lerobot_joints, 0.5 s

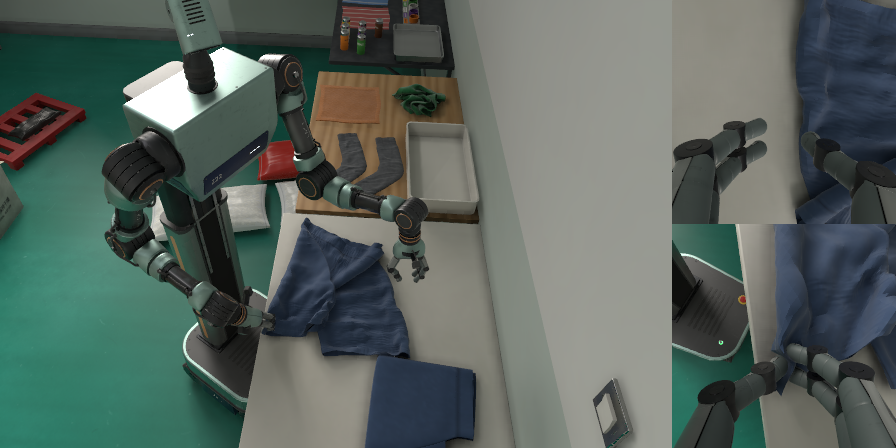R joints -29 2 113 32 -78 -34, 277 -128 43, 11 49 -86, 85 41 34, 0, tips 0 -4 144, 12 9 146, -12 9 146. L joints 19 -3 86 1 -97 43, 545 204 127, 13 -7 -99, -74 -67 -5, 31, tips 0 24 146, 12 -24 147, -12 -23 147. Torso joints 832. Base. Camera 884 -643 1336, -39 55 -74, 81 59 1
{"right_j1.pos": -29.3, "right_j2.pos": 1.6, "right_j3.pos": 113.5, "right_j4.pos": 31.7, "right_j5.pos": -78.4, "right_j6.pos": -33.7, "right_grip.pos": 0, "right_thumb_x.pos": 0.0, "right_thumb_y.pos": -3.7, "right_thumb_z.pos": 143.6, "right_index_x.pos": 11.5, "right_index_y.pos": 9.4, "right_index_z.pos": 145.7, "right_middle_x.pos": -11.5, "right_middle_y.pos": 9.3, "right_middle_z.pos": 145.8, "left_j1.pos": 18.6, "left_j2.pos": -2.7, "left_j3.pos": 86.4, "left_j4.pos": 1.4, "left_j5.pos": -97.5, "left_j6.pos": 43.0, "left_grip.pos": 24, "left_thumb_x.pos": 0.0, "left_thumb_y.pos": 24.4, "left_thumb_z.pos": 145.5, "left_index_x.pos": 11.5, "left_index_y.pos": -23.5, "left_index_z.pos": 146.9, "left_middle_x.pos": -11.5, "left_middle_y.pos": -23.3, "left_middle_z.pos": 146.9, "t1.pos": 831.7, "forward.pos": 0.0, "left.pos": 0.0, "turn_left.pos": 0.0}

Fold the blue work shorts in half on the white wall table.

{"right_j1.pos": -27.6, "right_j2.pos": -0.8, "right_j3.pos": 112.6, "right_j4.pos": 29.7, "right_j5.pos": -81.9, "right_j6.pos": -38.0, "right_grip.pos": 0, "right_thumb_x.pos": 0.0, "right_thumb_y.pos": 22.8, "right_thumb_z.pos": 125.7, "right_index_x.pos": 11.5, "right_index_y.pos": -12.3, "right_index_z.pos": 134.6, "right_middle_x.pos": -11.5, "right_middle_y.pos": -12.6, "right_middle_z.pos": 134.5, "left_j1.pos": 18.5, "left_j2.pos": -2.7, "left_j3.pos": 86.4, "left_j4.pos": 1.5, "left_j5.pos": -97.5, "left_j6.pos": 43.0, "left_grip.pos": 24, "left_thumb_x.pos": 0.0, "left_thumb_y.pos": 24.2, "left_thumb_z.pos": 145.5, "left_index_x.pos": 11.5, "left_index_y.pos": -23.6, "left_index_z.pos": 147.0, "left_middle_x.pos": -11.5, "left_middle_y.pos": -23.2, "left_middle_z.pos": 147.0, "t1.pos": 831.7, "forward.pos": 8.6, "left.pos": 9.4, "turn_left.pos": -4.2}
